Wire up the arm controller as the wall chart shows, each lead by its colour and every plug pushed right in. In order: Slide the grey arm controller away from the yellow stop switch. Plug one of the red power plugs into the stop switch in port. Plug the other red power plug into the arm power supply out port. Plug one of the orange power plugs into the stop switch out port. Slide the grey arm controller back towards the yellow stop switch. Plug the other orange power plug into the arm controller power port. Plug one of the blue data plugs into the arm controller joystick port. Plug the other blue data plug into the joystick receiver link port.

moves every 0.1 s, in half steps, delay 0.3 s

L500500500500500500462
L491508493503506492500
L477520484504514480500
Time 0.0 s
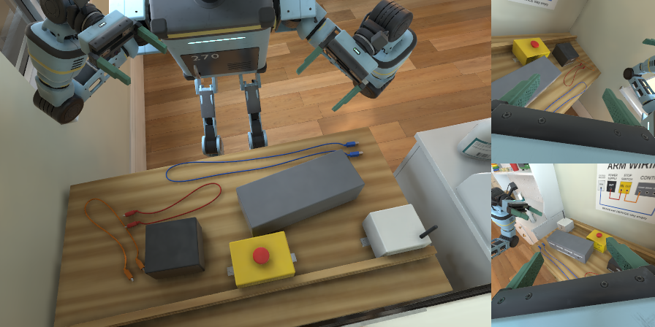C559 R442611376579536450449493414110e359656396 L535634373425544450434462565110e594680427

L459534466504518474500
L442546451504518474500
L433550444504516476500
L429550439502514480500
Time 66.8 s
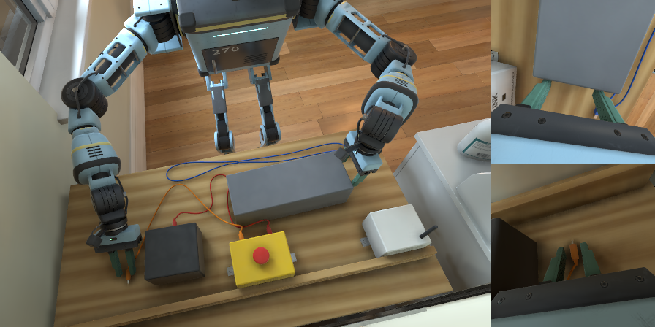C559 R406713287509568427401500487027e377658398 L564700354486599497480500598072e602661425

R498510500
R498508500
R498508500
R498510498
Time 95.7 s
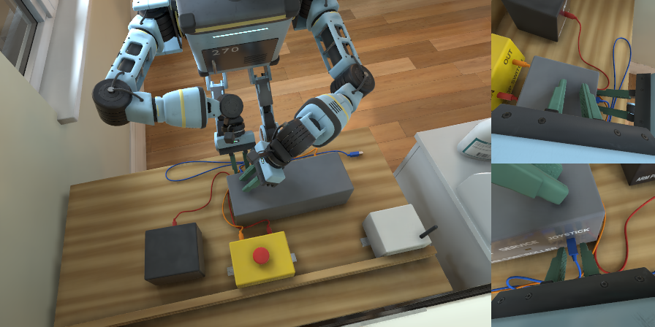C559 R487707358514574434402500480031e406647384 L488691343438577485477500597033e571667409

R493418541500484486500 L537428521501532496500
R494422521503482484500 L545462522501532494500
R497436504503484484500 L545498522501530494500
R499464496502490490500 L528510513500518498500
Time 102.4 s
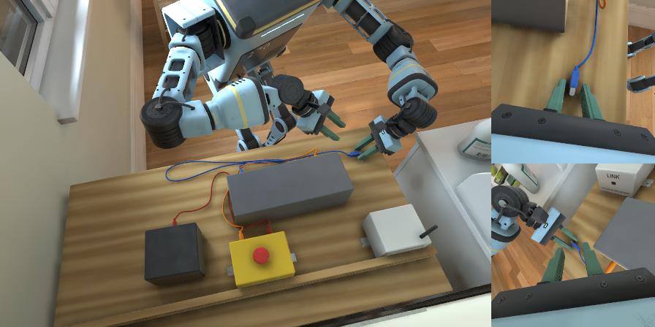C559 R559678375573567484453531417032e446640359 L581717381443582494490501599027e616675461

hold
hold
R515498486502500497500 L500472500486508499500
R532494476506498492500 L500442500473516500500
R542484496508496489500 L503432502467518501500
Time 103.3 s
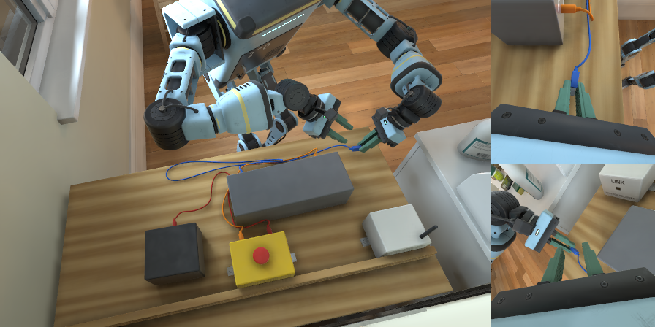C559 R565676372576564488456537418032e449641359 L581707381443581485499517598011e620674465

R523512554508496496500e533516499 L511456515466518505500
R520518544507496498500 L511462515467516508500
R516520532505498496500 L511466515467516508500
R508510516 L510470517467518508500
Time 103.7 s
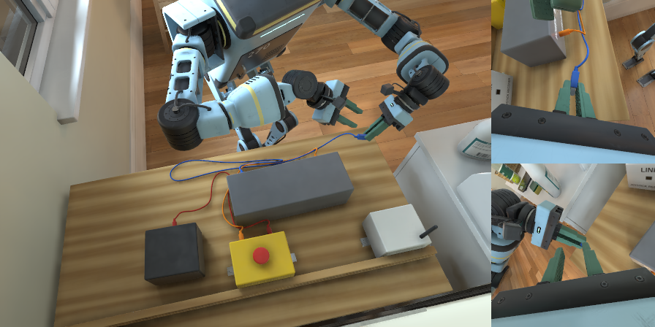C559 R572673384580559494461545420032e457642358 L583695383438573473511543590011e625674472

L508472513467518508500
R500500500 L504478508467516511500
L504482505467516511500
L502486504467516511500
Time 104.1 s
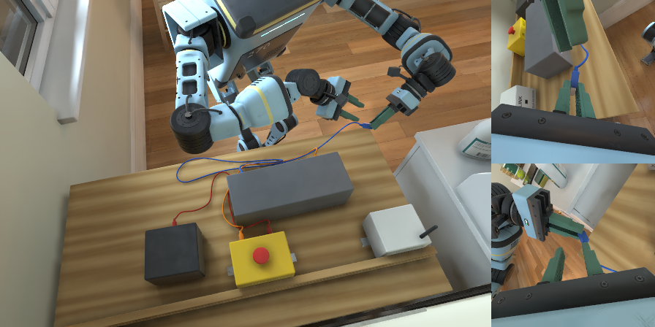C559 R575677391582558497463549421032e462646358 L585687387430562464519565574011e628678480

L500488503470514510500
L500494500482508507500
L500498500
hold
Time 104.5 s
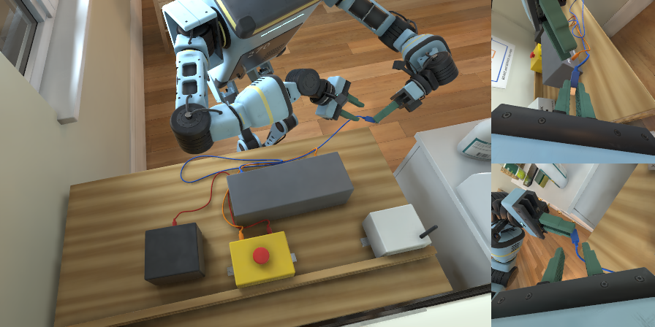C559 R575677391582558497463549421032e462646358 L586683388420544459521585549011e626684484

hold
hold
hold
hold
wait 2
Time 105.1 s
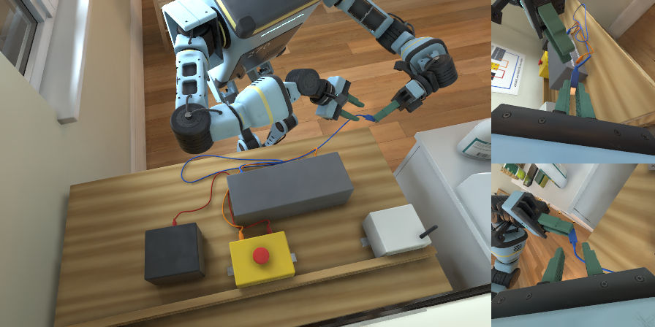C559 R575677391582558497463549421032e462646358 L586682388418540458520587544011e626685484

R515508496502498501500
R530514492
R531516495500498500500
R524516498
R518514499
R517512500
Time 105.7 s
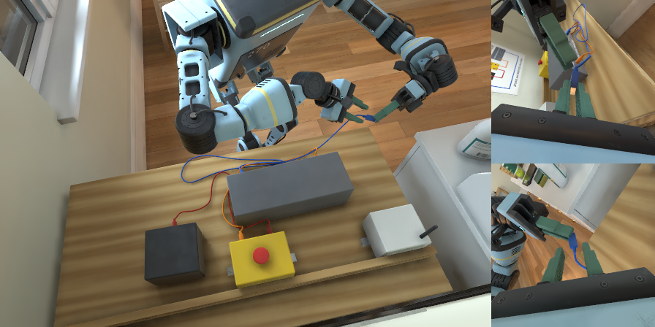C559 R580679390581558498464549421032e464647359 L586682388418540458521587545011e626685484

R510508500
Re503494500
hold
R500498500500500500468
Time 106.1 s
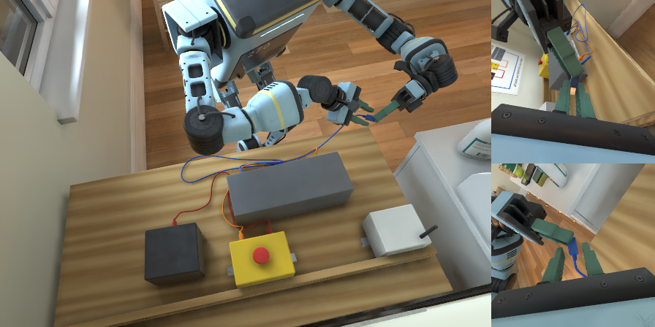C559 R584682390581558499464549421032e469649359 L586682388418540458521587544011e626685484

hold
hold
hold
hold
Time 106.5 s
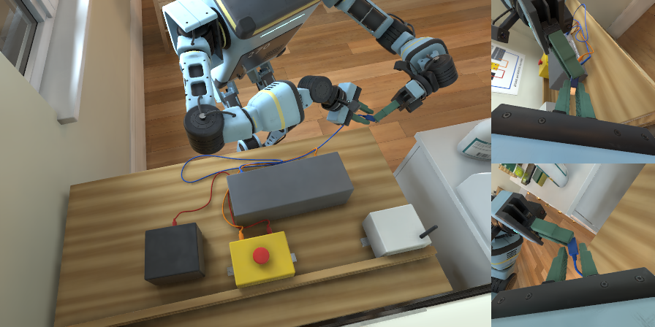C559 R584682390581558498464549421014e469648359 L586682388418540459520587544011e626685484

hold
L500502500500500500514
hold
R500500500
hold
L502498501
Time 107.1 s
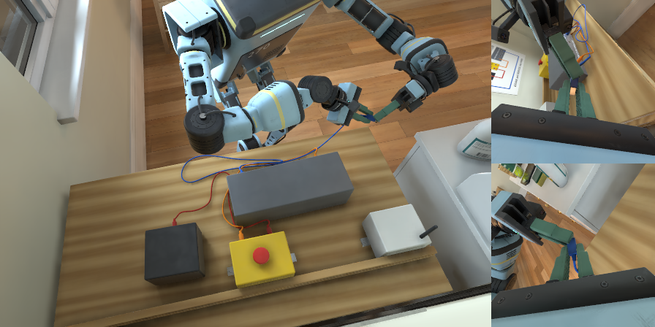C559 R584682390581558499464549421014e469648359 L586682388418540459520587544019e626685484

L506496502
L515492506
L527486514
R505498484496506502500 L536482519
R510496455491520506500 L539480518
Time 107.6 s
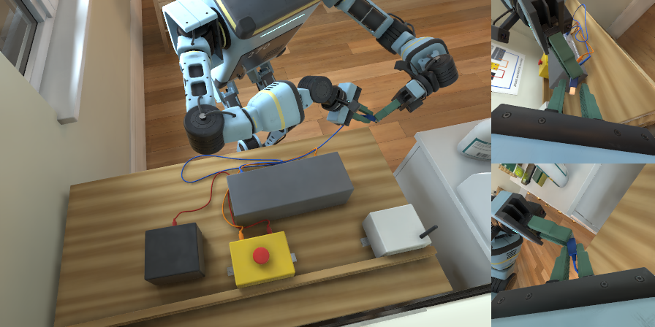C559 R584682390582558499464549421014e469648359 L587682389418540459521587544025e627685484

R514498433487530508500 L539482518
R514506426486532509500e526490505 L542480521500502500500
R514516423486532509500e532490506 L540478520
R514524421487532511500e534498508 L534482518
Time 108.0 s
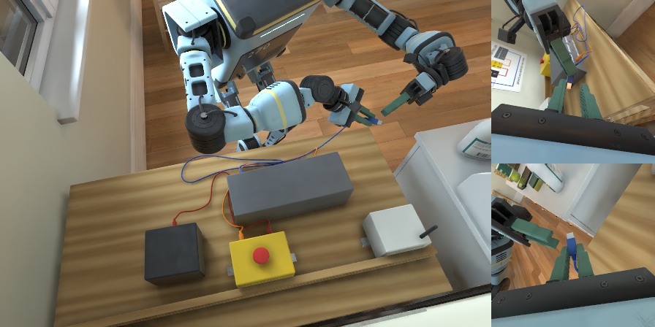C559 R585681384579560488455544422014e472647360 L595678393418540458520587545025e629682488

R513534418487530511500e536506509 L522490511
R513542415486530512500 L509494504
R510550415488532513500 L502500501
R506550420491532513500
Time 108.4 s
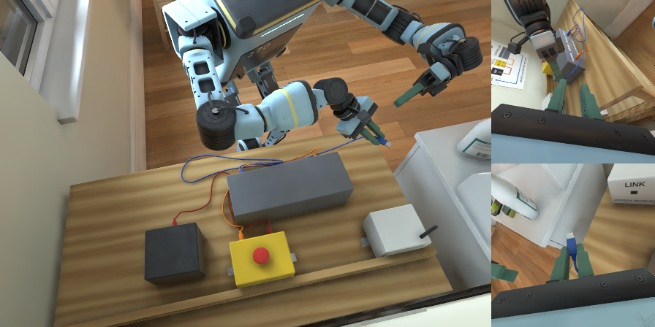C559 R589686366569563464434533432014e479647361 L603674397418540459521587544025e631679490

R499548430491532513500
R494544441489532515500
R488540452491530516500e545508520
R483534465494530515500
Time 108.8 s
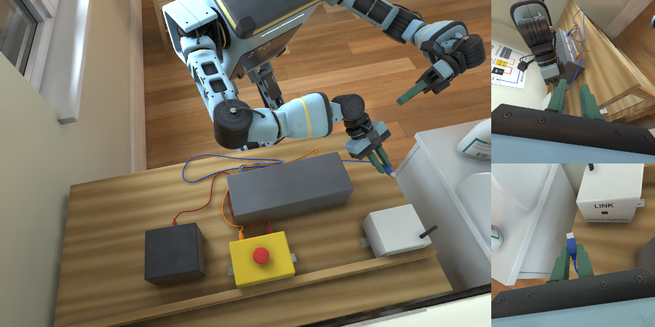C559 R591695350554565446419522445014e486650364 L603674397418540459521587544025e631679490

R477526478494532515500
R469524492495532516500
R474514498496524512500
R487506501498512506500
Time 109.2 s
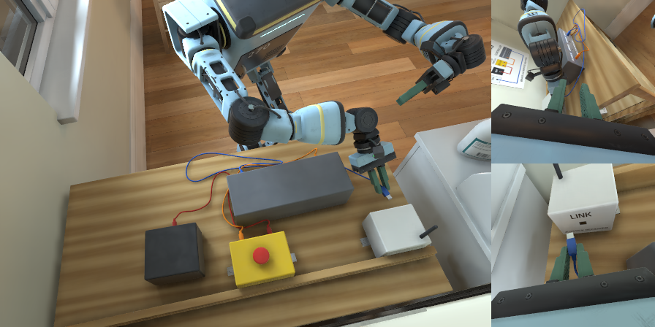C559 R588704339532566432407509465014e496653368 L603674397418540459521587544025e631679490

hold
hold
R508500489
R514500481497498500500
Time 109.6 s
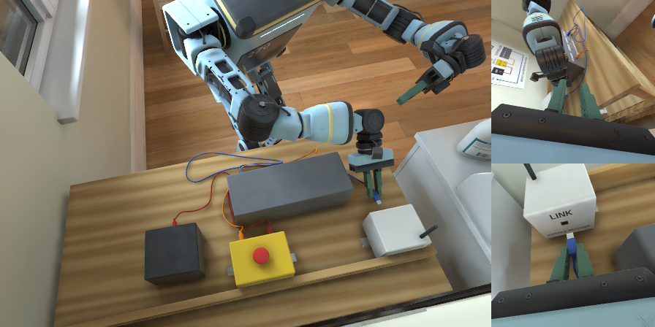C559 R583707338514566426402500482014e501654372 L603674397418540459521587544025e631679490

R512500487
hold
hold
hold
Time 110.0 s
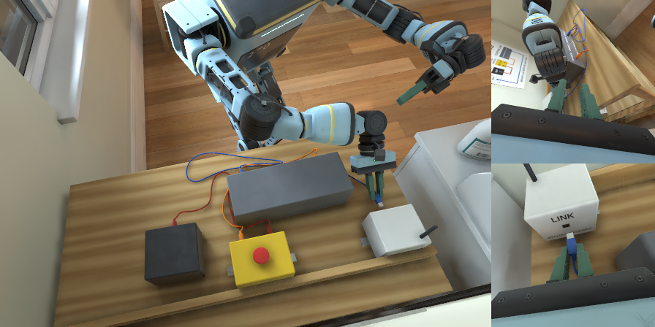C559 R585707335514565426402500482014e503655373 L603674397418540459521587544025e631679490

R500498497
R502498494
R504500491
R504500491501500498500
R503500490
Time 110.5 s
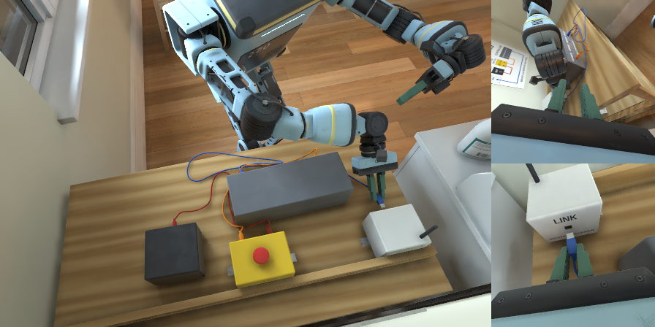C559 R586707335514565425402499481014e503655373 L603674397418540459521587544025e631679490

R501500488
R503500490
R503500490
R503500490
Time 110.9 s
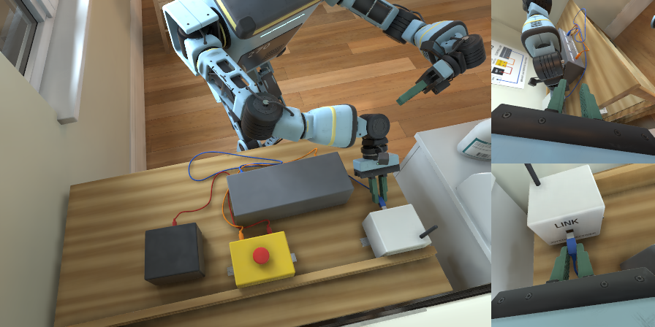C559 R586707332514565426402500481014e503655373 L603674397418540459521587544025e631679490

R501498488
R502498487
R502498484
R502498484
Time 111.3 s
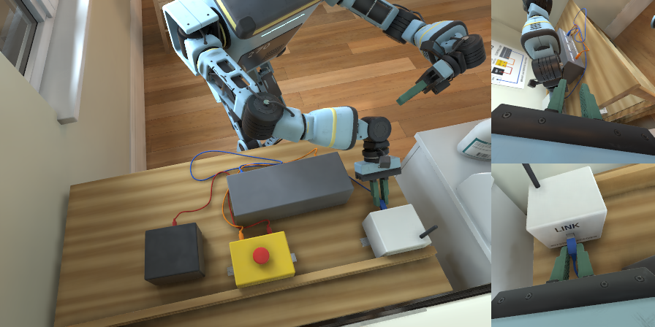C559 R587707330514566426402500481014e504655374 L603674397418540459521587544025e631679490

R503498480
R504498478
R505498474
R504498471
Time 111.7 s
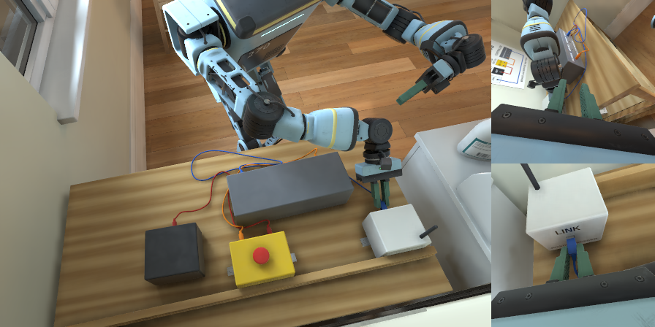C559 R587707329514566426402500481014e504655374 L603673397418540459521587544025e631679490

R505498469
R504498468
R504498464
R502504497500500500500
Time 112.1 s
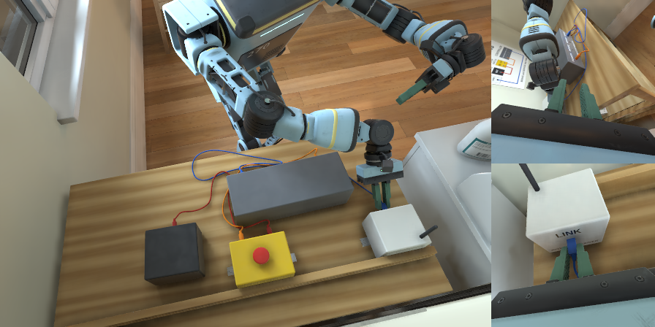C559 R587707328514567427402500481014e505655374 L603673397418540459521587544025e631679490

hold
hold
R502504494
hold
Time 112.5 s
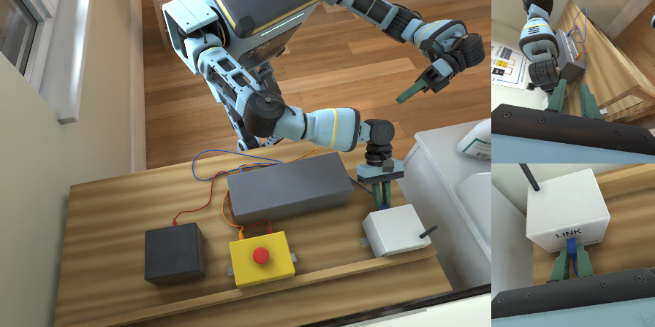C559 R587707328513567427402500482014e505655374 L603674397418540459521587544025e632679490

hold
R501502498500500500500
hold
hold
hold
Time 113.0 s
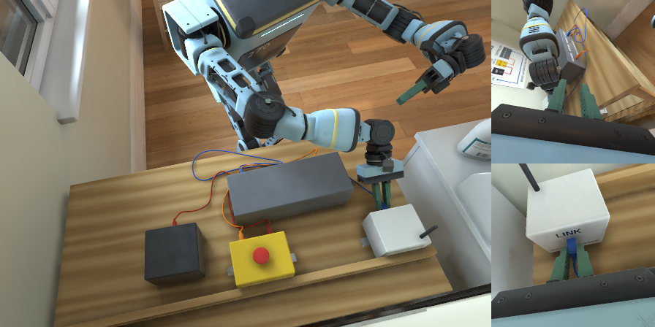C559 R587707328513567427402500482014e505655374 L603674397418540459521587544025e631679490

R500500500
hold
hold
hold
hold
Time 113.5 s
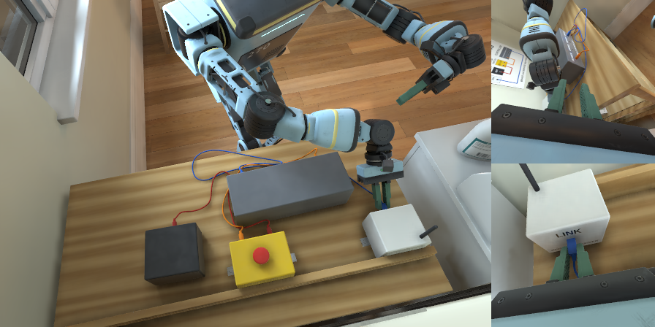C559 R587707328513567427402500482014e505655374 L603674397418540459521587544025e631679490

R500500500500500500511
hold
hold
hold
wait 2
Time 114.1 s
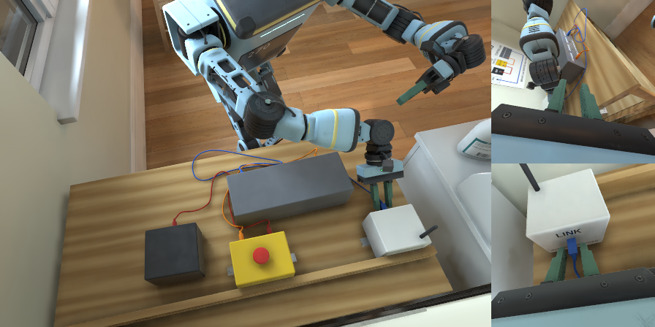C559 R587707328513567427402500482025e505655374 L603674397418540459521587544025e631679490

R499484512
R497466525
R492458534502500501500
R489460539
R483460544
R478460551
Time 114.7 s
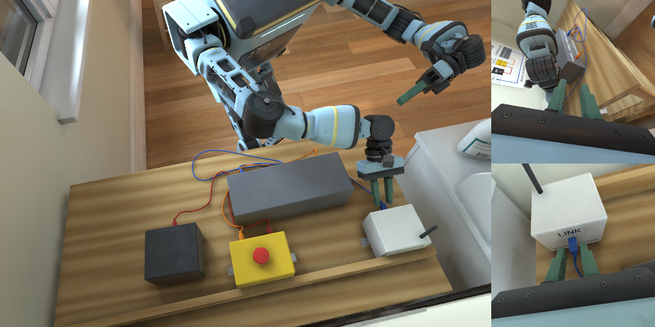C559 R587702332513567427402500482025e503652373 L603674397418540459521587544025e631679490

R475460554
R476462557
R475462558
R477466552
